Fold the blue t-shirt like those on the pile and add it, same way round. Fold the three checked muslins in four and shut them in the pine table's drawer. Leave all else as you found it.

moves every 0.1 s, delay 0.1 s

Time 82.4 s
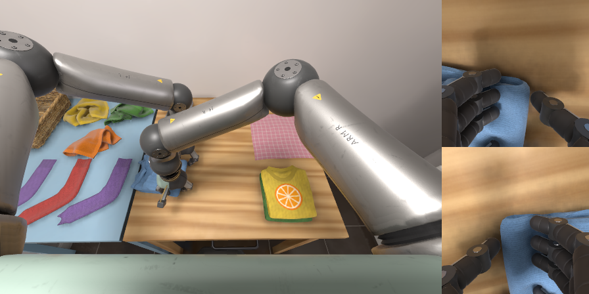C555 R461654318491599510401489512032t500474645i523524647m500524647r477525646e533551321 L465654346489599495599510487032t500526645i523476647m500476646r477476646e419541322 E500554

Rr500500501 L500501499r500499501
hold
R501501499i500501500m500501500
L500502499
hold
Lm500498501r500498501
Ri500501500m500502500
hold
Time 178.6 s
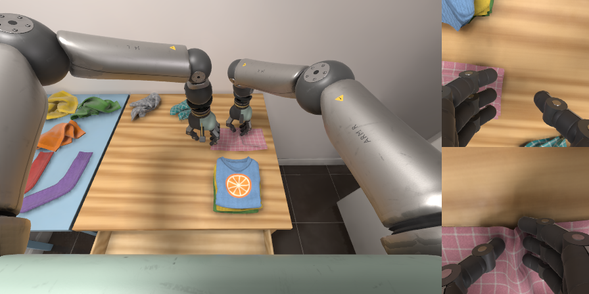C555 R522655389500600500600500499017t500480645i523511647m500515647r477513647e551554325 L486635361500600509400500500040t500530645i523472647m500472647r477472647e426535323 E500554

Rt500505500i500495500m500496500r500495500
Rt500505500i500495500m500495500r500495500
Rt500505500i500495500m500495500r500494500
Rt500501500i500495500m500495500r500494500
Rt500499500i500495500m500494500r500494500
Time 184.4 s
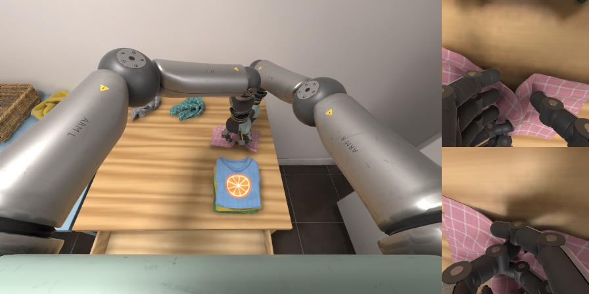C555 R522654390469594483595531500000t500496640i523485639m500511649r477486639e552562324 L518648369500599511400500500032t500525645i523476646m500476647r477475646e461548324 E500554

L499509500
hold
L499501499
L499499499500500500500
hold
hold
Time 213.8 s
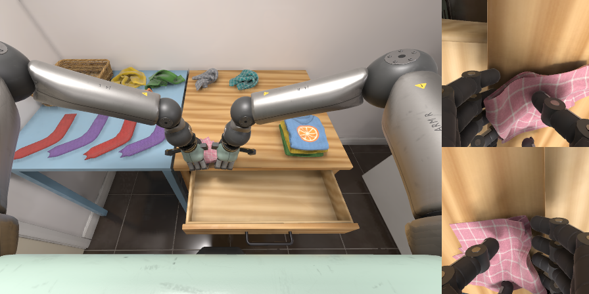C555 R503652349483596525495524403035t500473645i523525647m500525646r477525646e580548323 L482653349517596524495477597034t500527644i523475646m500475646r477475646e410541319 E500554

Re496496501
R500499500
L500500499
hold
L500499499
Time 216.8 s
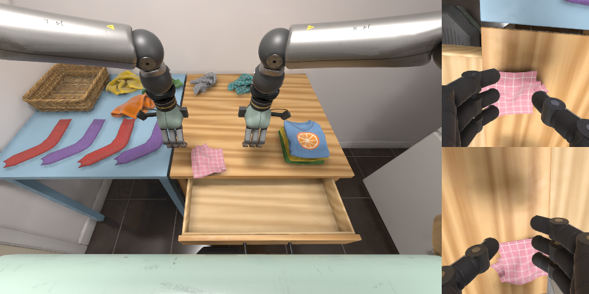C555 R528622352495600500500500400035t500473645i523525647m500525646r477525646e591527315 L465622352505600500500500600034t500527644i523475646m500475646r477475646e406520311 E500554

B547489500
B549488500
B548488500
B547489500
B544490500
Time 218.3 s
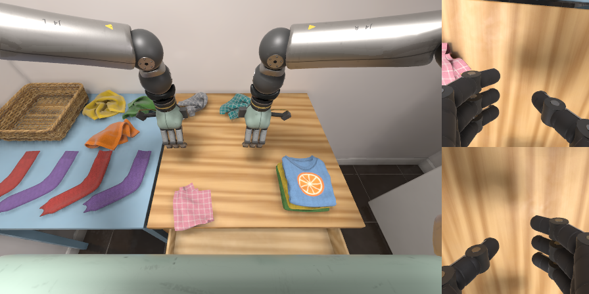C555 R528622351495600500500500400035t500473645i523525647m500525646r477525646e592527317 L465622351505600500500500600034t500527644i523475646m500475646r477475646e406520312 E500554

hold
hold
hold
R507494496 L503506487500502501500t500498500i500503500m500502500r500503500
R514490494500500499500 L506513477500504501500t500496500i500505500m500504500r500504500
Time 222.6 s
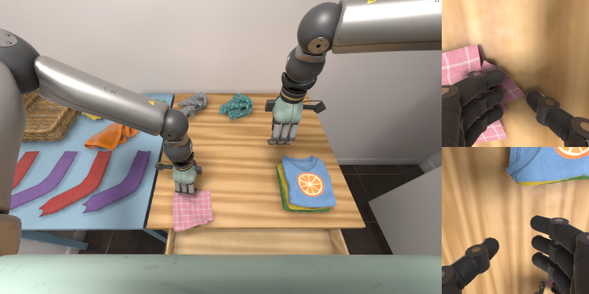C555 R546610345500600500500500400035t500473645i523525647m500525646r477525646e604515305 L474655323500600500517500599024t500521645i523480646m500480647r477480647e415538321 E500554

L499502499
hold
hold
Lm500501500
Lt500496500i500504500m500504500r500503500
Lt500495500m500505500r500504500
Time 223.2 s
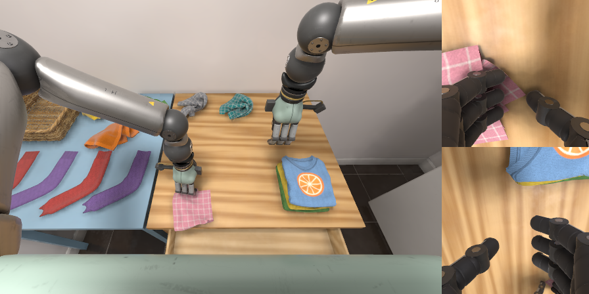C555 R546610345500600500500500400035t500473645i523525647m500525646r477525646e604515305 L473656323500600500517500599023t500521645i523480646m500480647r477481646e415539321 E500554

Li500504500m500505500
Lt500495500i500504500m500505500r500503501
Lt500495500i500504500m500505500r500503501
L500502499t500495500i500504500m500505500r500503501
Lt500495500i500504500m500505500r500504500
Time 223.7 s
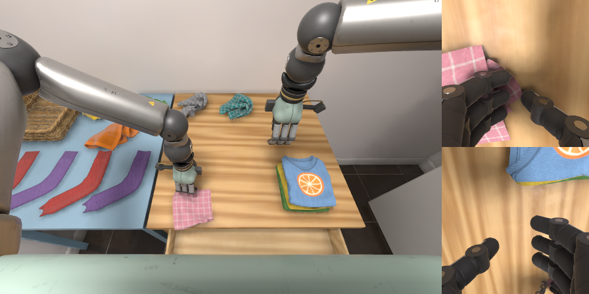C555 R546610345500600500500500400035t500473645i523525647m500525646r477525646e604515305 L473656323500600500517500599010t500514645i523486646m500487647r477485646e415539321 E500554

Lt500495500i500504500m500505500r500504500
Lt500495500i500504500m500505500r500504501
Lt500495500i500504500m500505500
L499501500t500495500i500504500m500505500r500503501
R499499499 Lt500495500i500504501m500505500r500504501
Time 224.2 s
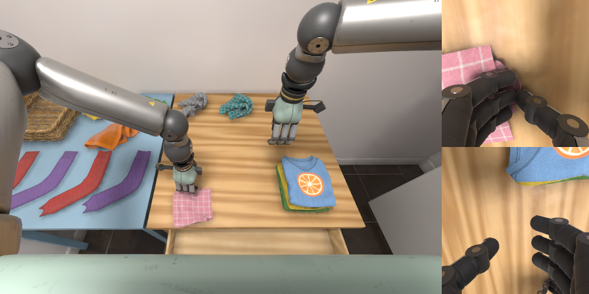C555 R546610345500600500500500400035t500473645i523525647m500525646r477525646e604515305 L474656323500600500517500599000t500508645i523492646m500493647r477491646e415539321 E500554

L499502500t500495500i500504501m500506500r500504501
Lt500495499i500505500r500505500
Lt500495499i500506499r500505500
L499502500t500495498i500502499m500505498r500502499
Lt500483492i500507497m500511495r500506497
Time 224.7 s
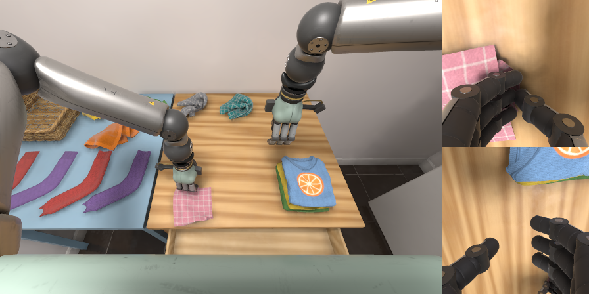C555 R546610345500600500500500400035t500473645i523525647m500525646r477525646e604515306 L474655323500600500517500599000t500507646i523498647m500494648r477497647e415538321 E500554

Lt500474484i500511494m500517492r500511494
Lt500469479i500514493m500521490r500514493
hold
L499502498t500473481i500505497r500505497
Lt500475482i500501499r500501499
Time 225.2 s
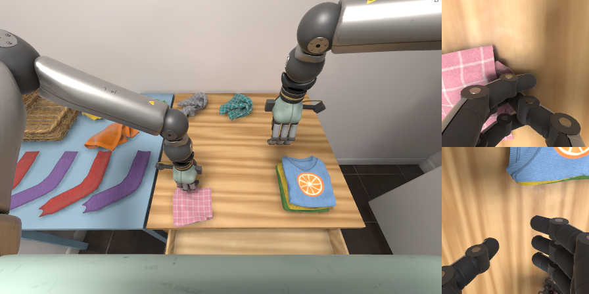C555 R546610345500600500500500400035t500473645i523525647m500525646r477525646e604515305 L474655323500600501517499599000t500500644i523511640m500490649r477510640e415538321 E500554

Lt500476483m500525489
hold
hold
hold
hold
hold
L499502498
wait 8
L499493499
L499486500
L500483501
L500481501500500501500m500528487
L500481501t500480485m500528487
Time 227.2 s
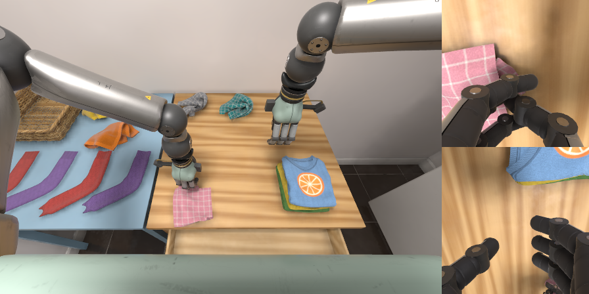C555 R546610345500600500500500400035t500473645i523525647m500525646r477525646e604515305 L474650324500600500517500599000t500496641i523512639m500488650r477511639e414535320 E500554

L501481501t500480486i500501500m500529487r500501500
L500481502500499500500
L500482504500498500500t500510503i500484507m500509496r500485507
L501482505500497500500
L501482506500497500500r500487506
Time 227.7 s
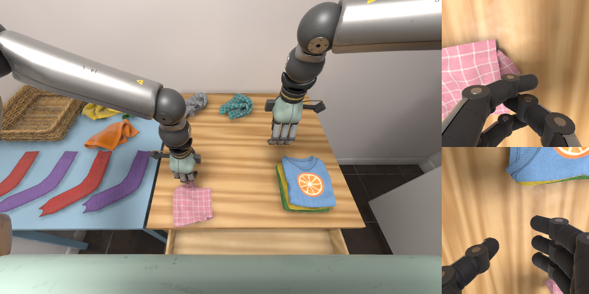C555 R546610345500600500500500400035t500473645i523525647m500525646r477525646e604515305 L474640325499600500516500599000t500496642i523510641m500487651r477509641e412529318 E500554

L501482505500497500500t500505501m500507497e499487496
L501482505500497500500i500497501
L501483504500497500500
L500484504500497500500t500499499i500500501r500501500
L500490502t500497499i500501500m500505498
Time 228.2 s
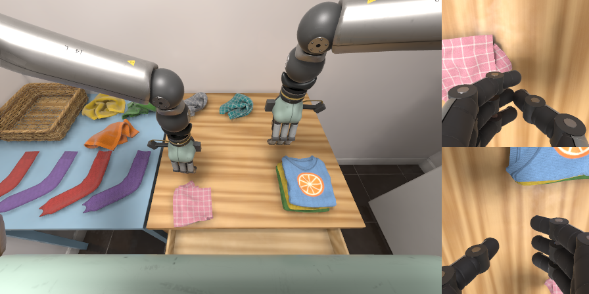C555 R546609345500600500500500400035t500473645i523525647m500525646r477525646e604515305 L474630329500600500510500600000t500506645i523496646m500492648r477496646e412522316 E500554

hold
L500499499
Lt500499500
hold
hold
Lt500499499m500504498
hold
hold
Lm500505498
Lt500498499
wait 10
Lt500499499m500504498
hold
hold
L498504501500506500500
L496508502500513500500t500502500i500497500m500501499r500497500
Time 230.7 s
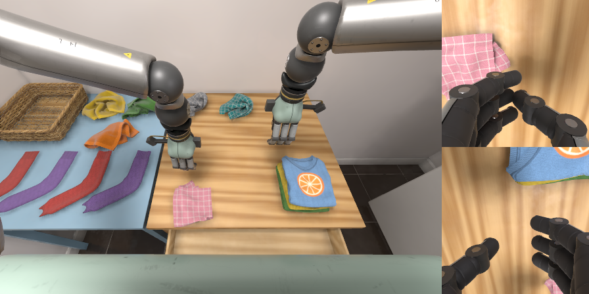C555 R546609345500600500500500400035t500473645i523525647m500525646r477525646e604515305 L475628329499600500508500600000t500506644i523497646m500492648r477497646e411521315 E500554

L496509502500515500500t500512501i500488501m500492499r500488501
L496508503500515499500t500520501i500480500m500484499r500484500
L496508503500515499500t500520501m500483499r500483500
L496509502500514500500t500514500i500487500r500486500
L496509502500514500500t500507500e503501502
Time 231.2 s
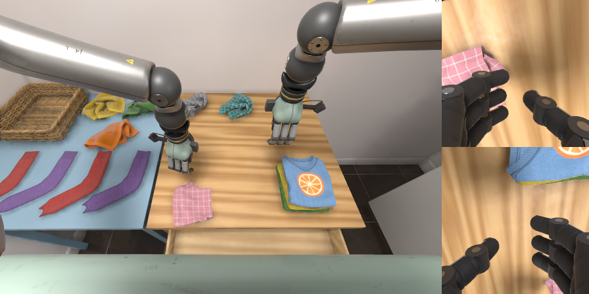C555 R546609345500600500500500400035t500473645i523525647m500525646r477525646e604515305 L473632331500600500532500595017t500518645i523484647m500483647r477486647e411523316 E500554

L496508502500515500500m500498500
L496508503500515500500
L496509502500514500500t500499500m500501500
L497510502500513499500t500499500
L497513501500510499500
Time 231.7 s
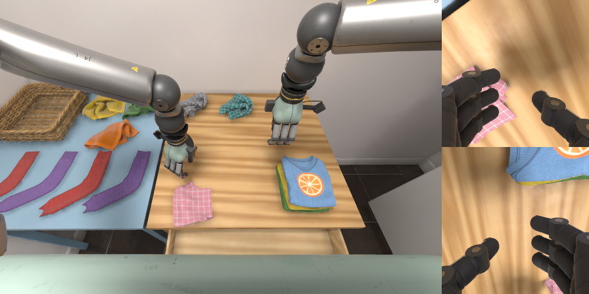C555 R546610345500600500500500400035t500473645i523525647m500525646r477525646e604515305 L470638333500600499559501581036t500527645i523475647m500474647r477475647e412525316 E500554

L497517500501506500500
L499521499
L500522499500500500500
L500521499
L500512499e501515503
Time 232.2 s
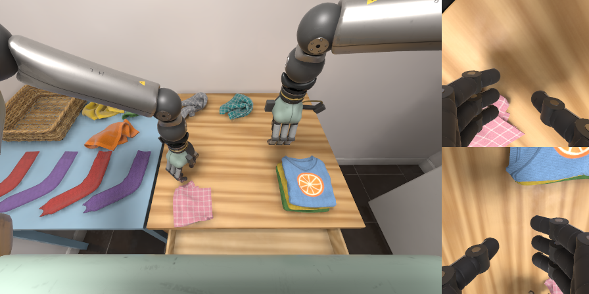C555 R546610345500600500500500400035t500473645i523525647m500525646r477525646e604515305 L470647334500600500567500574034t500527645i523475647m500475647r477475647e413531319 E500554

L500503499
hold
hold
hold
L500500499
L500501499
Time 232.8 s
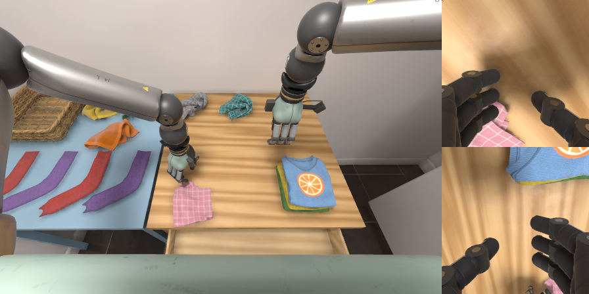C555 R546609345500600500500500400035t500473645i523525647m500525646r477525646e604515305 L470652334500600500567500574034t500527645i523475647m500475647r477475647e413534319 E500554

L500502499
L499502499
L499502499
L500502499
L500502499
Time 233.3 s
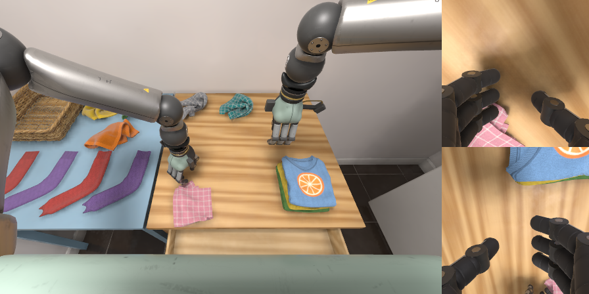C555 R546610345500600500500500400035t500473645i523525647m500525646r477525646e604515305 L469653334500600500567500574034t500527645i523475647m500475647r477475647e413535319 E500554

L500502499
hold
L500501498
L500502498
L500502499
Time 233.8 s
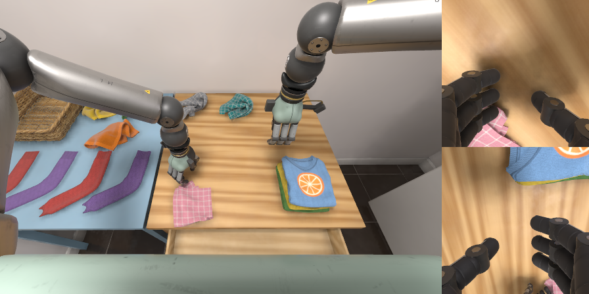C555 R546610345500600500500500400035t500473645i523525647m500525646r477525646e604515305 L470654334500600500567500575034t500527645i523475647m500475647r477475647e413536320 E500554

hold
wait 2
Lt500497500i500503500m500503500r500504500
L499499498t500495500i500505500m500505500r500505500
L498499497t500495500i500505500r500505500
L498499497t500495500i500505500m500505500r500505500
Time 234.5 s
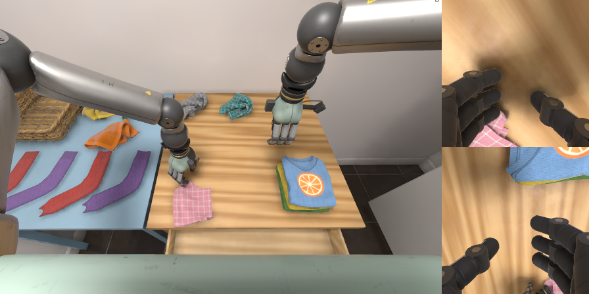C555 R546610345500600500500500400035t500473645i523525647m500525646r477525646e604515305 L470655334500600500567500574030t500525645i523477647m500477647r477477647e413537320 E500554

L498499497t500495500i500505500m500505500r500505500
Lt500495500i500505500m500505500r500505500
L498500498t500495500i500505500m500505500r500505500
L498500497t500495500i500505500m500505500r500505500
L498499497t500495500i500505500m500505500r500505500
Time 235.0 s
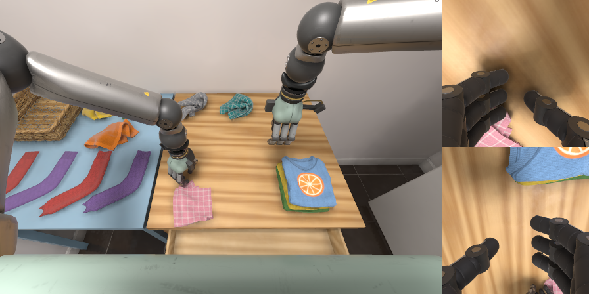C555 R546610345500600500500500400035t500473645i523525647m500525646r477525646e604515305 L469655333500600500567500574016t500518645i523484647m500484647r477484647e412537319 E500554

L498499497t500495500i500505500m500505500r500505500
Lt500495500i500505500m500505500r500506500
L499499497t500495500i500505500m500505500r500506500
L499500497t500495500i500505500m500505500r500506500
L498501497t500495500i500505500m500505500r500506500
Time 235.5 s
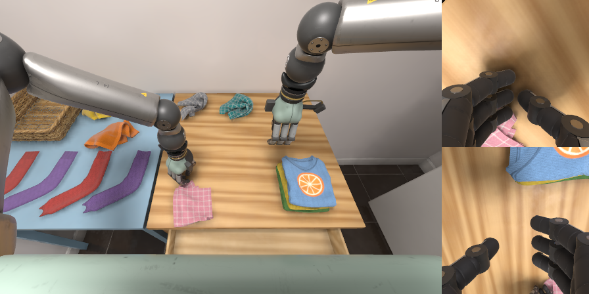C555 R546610345500600500500500400035t500473645i523525647m500525646r477525646e604515305 L468655332500600500567500574002t500511645i523491647m500491647r477492647e411537319 E500554

Lt500495500i500506500m500505500r500506500
L499501499t500495500i500506500m500506500
L500502499t500494499m500506499
Lt500496498i500502499m500505498r500503499
Lt500484492i500507496m500511495r500508496
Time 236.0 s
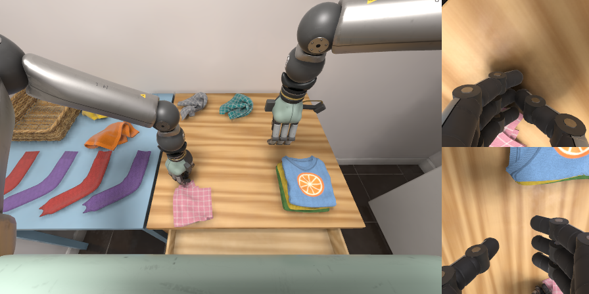C555 R546610345500600500500500400035t500473645i523525647m500525646r477525646e604515305 L467655331500600500567500574000t500508646i523498647m500494648r477499647e411537319 E500554

Lt500475485i500512493m500517492r500513493
Lt500470480i500514492m500520490r500514492
Li500510495m500521490
Lt500475483i500505498r500504498
L500499499i500501500m500520491
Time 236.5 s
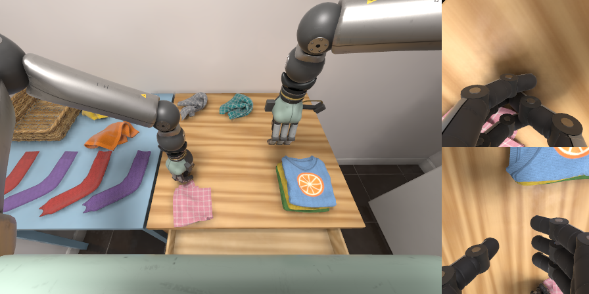C555 R546610345499600500500500400035t500473645i523525647m500525646r477525646e604515305 L468655331500600500567500575000t500501643i523513639m500491648r477513639e411537319 E500554

L500495497t500486490i500492503m500516493r500492503e496503499
L501491496t500507499i500479506m500499497r500479506e493506498
L502487496t500523503i500467507m500490499r500467507e494501498
L503485496t500523504i500474505m500489499r500473505
L505487495t500522503i500481502m500487499r500481502
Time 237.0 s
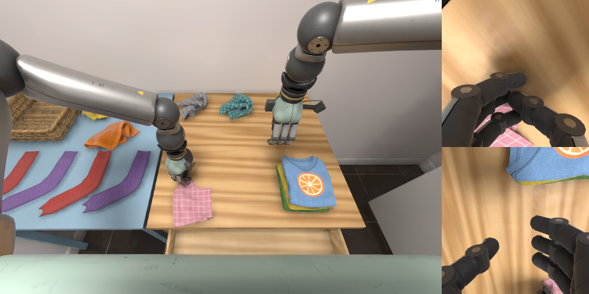C555 R546609345500600500500500400035t500473645i523525647m500525646r477525646e604515305 L468652330500600500567500575000t500505642i523497644m500487647r477497644e409538318 E500554

L506489494i500488501m500493499r500488501
L508492492m500496499
L510494491i500496500
L510495490
L510496490
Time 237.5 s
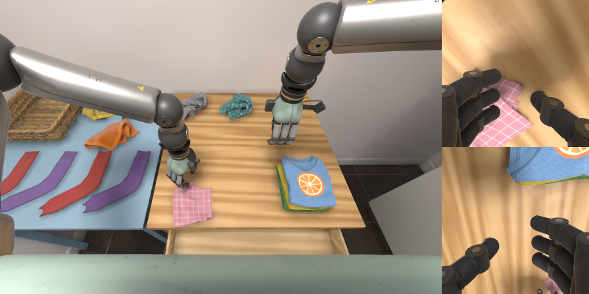C555 R546610345500600500500500400035t500473645i523525647m500525646r477525646e604515305 L472647327500600500567500574033t500526645i523476647m500475647r477476647e411535319 E500554

L511496490
L511496489
L510496489
L510496489
L511496490
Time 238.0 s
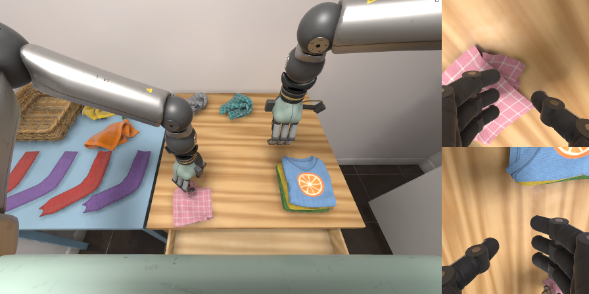C555 R546610345500600500500500400035t500473645i523525647m500525646r477525646e604515305 L477645322500600500567500575034t500526645i523475647m500475647r477476647e415534320 E500554

L511496490
L509499490
L509503490
L509506490
L508507490
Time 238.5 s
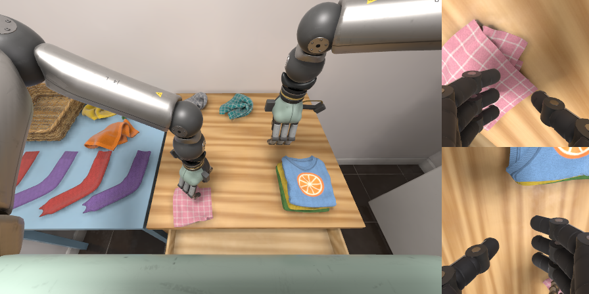C555 R546610345500600500500500400035t500473645i523525647m500525646r477525646e604515305 L484644317500600500567500574034t500526645i523475647m500475647r477476647e421535322 E500554

L505509493501500500500
L502512496
L500514499
L499514499
L499508499e502503501
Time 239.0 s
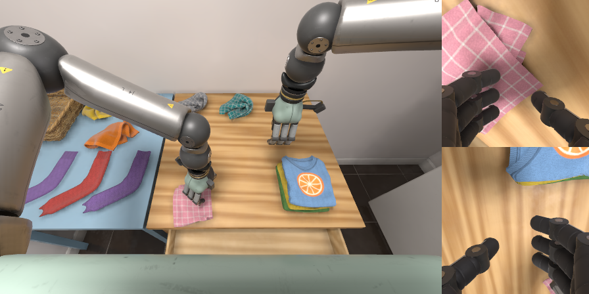C555 R546610345499600500500500400035t500473645i523525647m500525646r477525646e604515305 L486651314500600500567500575034t500526645i523475647m500475647r477476647e425540324 E500554

L500502500
hold
hold
hold
L499500499
L499501499
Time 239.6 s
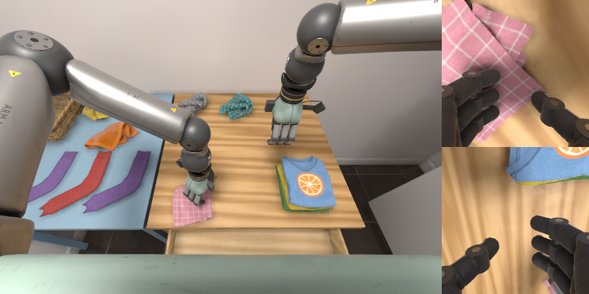C555 R546610345499600500500500400035t500473645i523525647m500525646r477525646e604515305 L486653314500600500567500575034t500526645i523475647m500475647r477476647e426541324 E500554

L500501499
L500501499
L500502499
L499502499
L499502498
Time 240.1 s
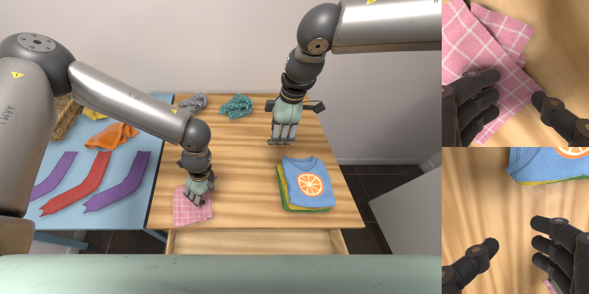C555 R546610345499600500500500400035t500473645i523525647m500525646r477525646e604515305 L486654314500600500567500575034t500526645i523475647m500475647r477476647e426542324 E500554

L500502499
L500501499
L500501499
L500502499
L500502499
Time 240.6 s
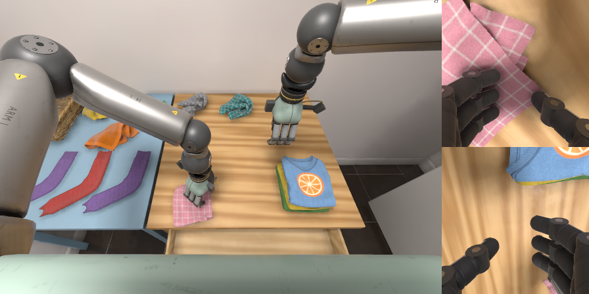C555 R546610345500600500500500400035t500473645i523525647m500525646r477525646e604515305 L486655314500600500567500575034t500526645i523475646m500475646r477476647e426543324 E500554

Lr500499500
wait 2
Lt500497500i500502500m500502500r500503500
L499501498t500495500i500504500m500504500r500504500
L498501497r500504500
Lt500495500i500504500m500504500r500504500
L499501498t500495500i500504500m500504500r500504500
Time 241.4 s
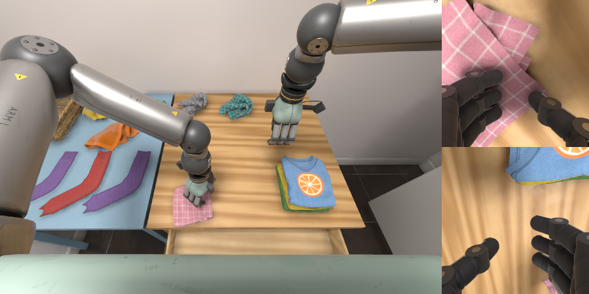C555 R546610345500600500500500400035t500473645i523525647m500525646r477525646e604515305 L486656313499600500567500575027t500522645i523479646m500478646r477479646e426543324 E500554

L498501498m500504500r500504500
L498501497t500495500i500504500m500504500r500504500
Lt500495500m500504500r500504500
L498502498i500503501r500504501
L498501498t500495500i500503501m500503501r500504501
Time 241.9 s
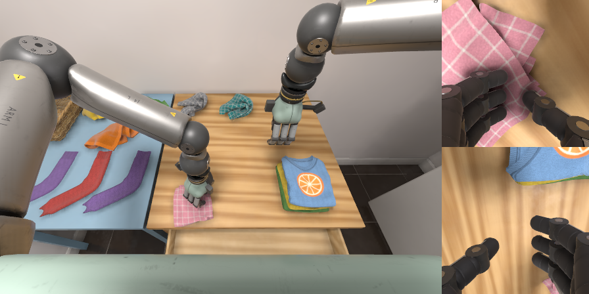C555 R546610345500600500500500400035t500473645i523525647m500525646r477525646e604515305 L485656313500600500567500575017t500517645i523483646m500483646r477484646e425543324 E500554

L498501497t500495500i500503501m500503501r500504500
Lt500495500i500504501m500504501r500505500
L498502498t500495500i500504500m500504500r500505500
L498502497t500495500i500505500m500505500r500505500
Lt500495500i500505500m500505500r500505500
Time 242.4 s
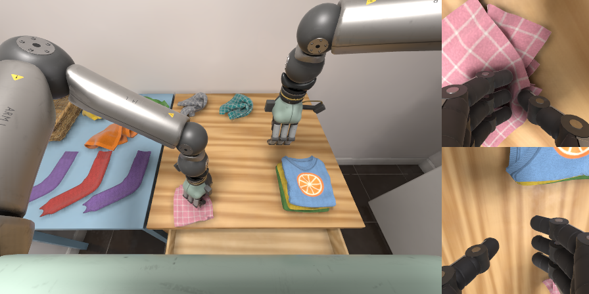C555 R546610345499600500500500400035t500473645i523525647m500525646r477525646e604515306 L484656312500600500567500575006t500511645i523488646m500488647r477491647e425543324 E500554

L499501498t500494500m500505500r500505500
Lt500499499i500505500m500505500r500505500
L499502499i500505500m500506500r500506500
Li500505500m500501500
Li500506499m500500499
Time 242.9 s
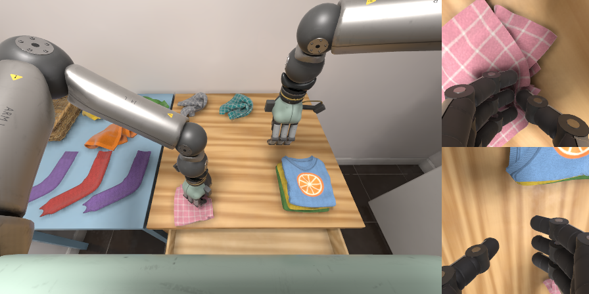C555 R546610345499600500500500400035t500473645i523525647m500525646r477525646e604515306 L484655311500600500567500575001t500510646i523493647m500492647r477497647e424543324 E500554

Li500506499
Lt500489495i500505497m500507497r500505497
Lt500479489i500509495m500513495r500511494
Lt500471482i500513492m500518492r500515491
L499494500i500511494
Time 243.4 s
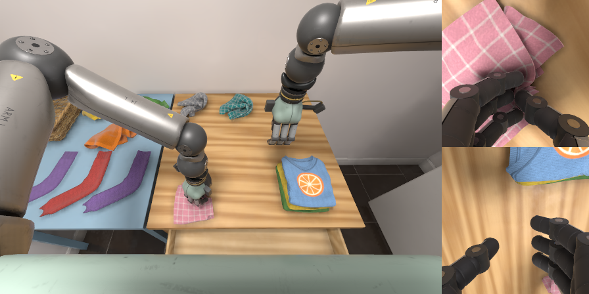C555 R546610345499600500500500400035t500473645i523525647m500525646r477525646e604515305 L484656311500600500567500575000t500508644i523499645m500491647r477503645e424543324 E500554

L499484501500499500500t500474483r500507496
L500476503r500502499
L499473504500498500500t500478485i500501500m500522491
L500473503
L499474504500498500500
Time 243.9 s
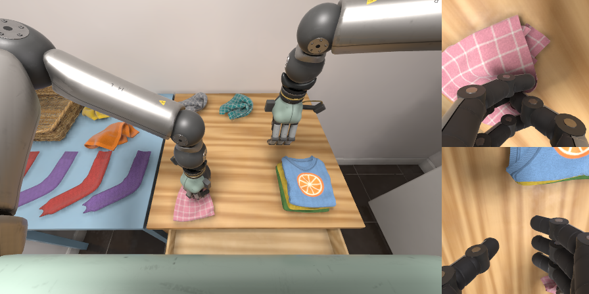C555 R546610345500600500500500400035t500473645i523525647m500525646r477525646e604515305 L484645313500600500565500576000t500503643i523509640m500488647r477514639e422537323 E500554

L500474506501497500500
L500475507502496500500
L500474508502496500500e495481494
L500474508502496500500e495482494
L499475508502496500500e495482493
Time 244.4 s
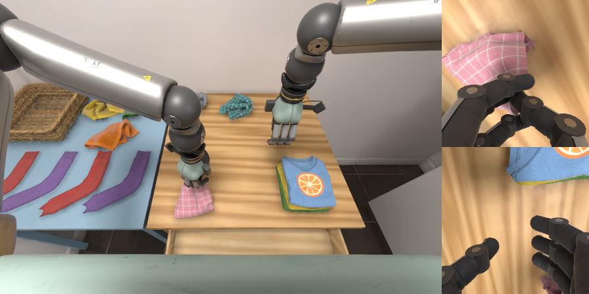C555 R546610345500600500500500400035t500473645i523525647m500525646r477525646e604515305 L484631317500600503560498580000t500503643i523509640m500488647r477514639e419527320 E500554

L499476508502496500500
L500475509502496500500
L500475509502495500500
L500474508502495500500
L499474508502496500500
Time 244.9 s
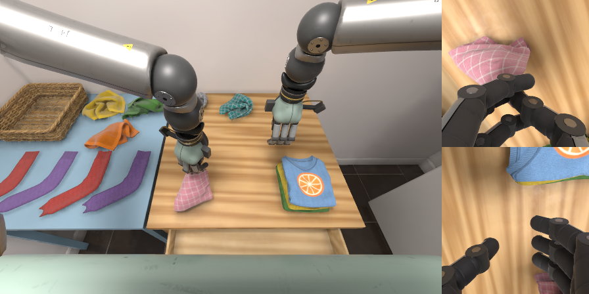C555 R546610345500600500500500400035t500473645i523525647m500525646r477525646e604515305 L484617322500600507553494585000t500503643i523509640m500488647r477514639e417517316 E500554

L500475509502496499500e497483491
L500476509503494499500e500477488
L500476509503493499500e502477488
L501475510503493499500
L501475510503494499500
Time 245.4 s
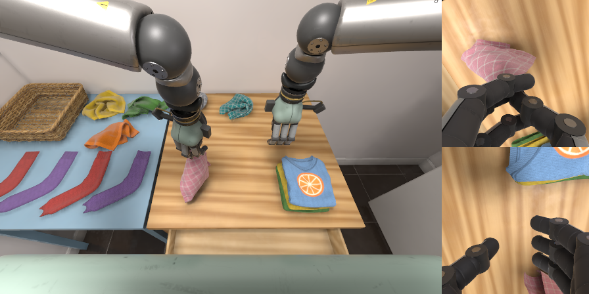C555 R546610345500600500500500400035t500473645i523525647m500525646r477525646e604515305 L484604328501599511544490589000t500503643i523509640m500488647r477514639e415507310 E500554

L501476510502494499500
L501476510502493499500e502487491
L501475510503493499500e504480487
L501475509503494499500e505481487
L501475509503493499500e504486490
